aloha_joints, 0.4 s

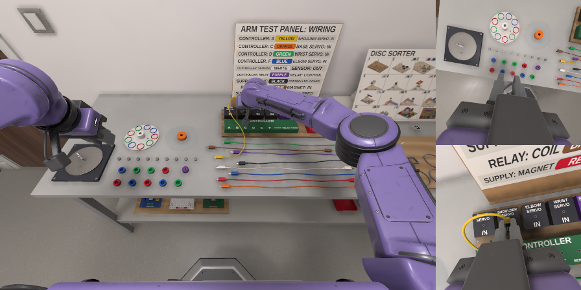R joints 96 15 65 56 -84 -57 67, 749 -121 66, 57 0 -82, -1 -100 0, 11. L joints 169 76 35 132 -49 -101 80, 419 291 246, 38 0 -93, 0 -100 0, 21. Torso joints 685. Head 0 52. Camera 122 0 594, 62 0 -78, 0 -100 0
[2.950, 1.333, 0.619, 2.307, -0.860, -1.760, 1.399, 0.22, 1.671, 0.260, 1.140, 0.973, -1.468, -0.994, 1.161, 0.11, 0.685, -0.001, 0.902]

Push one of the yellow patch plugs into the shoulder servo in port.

[2.935, 1.315, 0.622, 2.294, -0.863, -1.741, 1.388, 0.22, 1.627, 0.231, 1.138, 0.911, -1.455, -0.974, 1.121, 0.00, 0.684, -0.001, 0.902]
